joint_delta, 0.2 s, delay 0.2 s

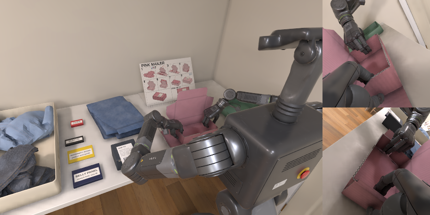R joints 58 48 -72 88 101 -59 -63, 453 -175 33, 4 2 -100, 2 100 2, 15, tips 17 30 123, 22 60 122, 6 60 121, -10 44 54, -22 42 51. L joints 40 28 -47 83 90 -66 -60, 446 46 23, -4 -27 -96, -4 96 -27, 0, tips 18 -41 123, 25 -53 126, 8 -53 126, -10 -42 56, -21 -41 51. Torso joints 316. Base. Camera -253 503 791, 74 -36 -57, -41 -91 5

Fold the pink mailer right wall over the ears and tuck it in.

R492493497479509494489495t500504499i500497500m500500500r499502506l500500500 L500493495477505491496500t501474488i495518491m497515491r500500501l500500501 T499 B500500500
